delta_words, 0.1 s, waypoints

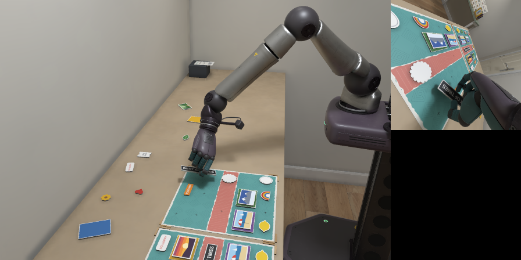R -1 622 945, -39 92 -2, 7 1 -100, 12, tips 18 28 107, 18 65 108, 6 45 63, -10 43 56, -22 42 51. Base. Camera 1439, -1 45 90, 100 2 0

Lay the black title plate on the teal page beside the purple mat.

R right 29 down 9 near 74 tipaway 2 ccw 34 tipright 4 close 12t500505497i501493497m500500501r500500499l501499501
